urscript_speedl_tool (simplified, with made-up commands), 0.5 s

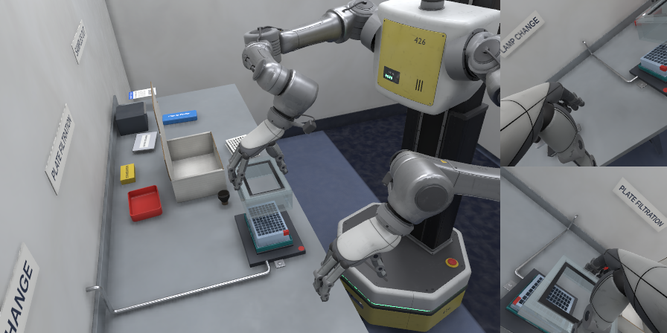R -28 599 787, 0 100 2, -97 1 -25, 104, tips 8 -13 132, 25 112 135, 7 111 135, -11 111 131. L 136 639 503, 0 100 0, 97 0 24, 104, tips 9 11 133, 25 -111 135, 6 -113 135, -11 -114 131. Base. Camera 769, -5 58 81, 100 9 0

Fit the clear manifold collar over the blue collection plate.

right: speedl(in_tool([0.060, 0.002, 0.058, -0.01, 0.00, 0.02]), a=5)
right: rq_move(27)
right: set_thumb([0.000, 0.000, 0.000])
right: set_index([0.000, 0.000, 0.000])
right: set_middle([0.000, 0.000, 0.000])
right: set_ring([0.000, 0.000, 0.000])
left: speedl(in_tool([0.001, 0.000, 0.000, 0.00, 0.00, 0.00]), a=5)
left: rq_move(0)
left: set_thumb([0.000, 0.000, 0.000])
left: set_index([0.000, 0.000, 0.000])
left: set_middle([0.000, 0.000, 0.000])
left: set_ring([0.000, 0.000, 0.000])
set_base([0.000, 0.000, 0.000])
